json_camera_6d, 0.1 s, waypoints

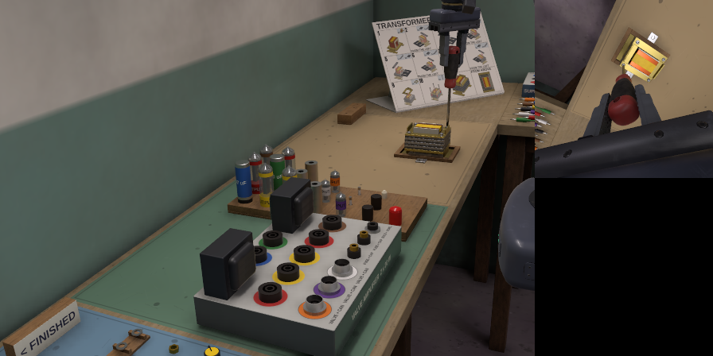R 445 -286 1437, 5 92 39, -94 18 -30, 33. Base. Camera 1329, -7 -93 -37
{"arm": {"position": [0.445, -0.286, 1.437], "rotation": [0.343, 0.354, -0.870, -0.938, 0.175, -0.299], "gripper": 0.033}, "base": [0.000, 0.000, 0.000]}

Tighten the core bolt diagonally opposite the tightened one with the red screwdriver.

{"arm": {"position": [0.447, -0.291, 1.435], "rotation": [0.781, 0.215, -0.586, -0.623, 0.324, -0.712], "gripper": 0.023}, "base": [0.000, 0.001, 0.000]}
